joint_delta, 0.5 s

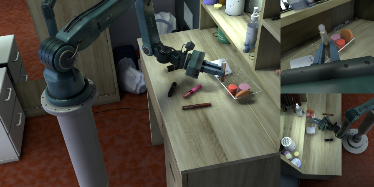R joints -38 74 104 76 -23 -98, 540 100 70, 86 -46 -21, -47 -88 0, 15. Camera 139 -864 825, 8 77 -63, 98 -17 -9

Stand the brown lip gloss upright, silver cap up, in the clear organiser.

R500524482502498507485
